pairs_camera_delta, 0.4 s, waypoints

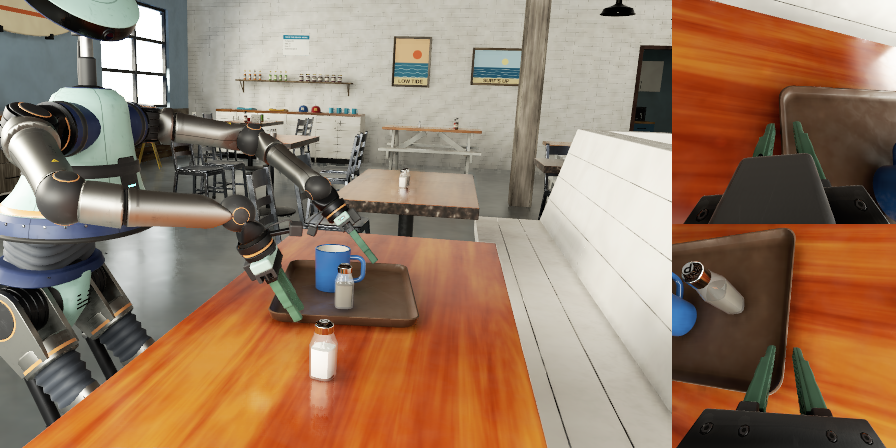R -76 166 1199, 45 82 36, -4 42 -90, 25. L 94 88 1591, 61 79 -4, -3 -3 -100, 26. Camera 439, 3 -98 -20

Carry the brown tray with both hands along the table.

R: position x=+1 y=+4 z=+2 rotation rx=+0.0 ry=+0.3 rz=-0.2 | L: position x=+2 y=+4 z=+0 rotation rx=-0.1 ry=+0.0 rz=-0.1
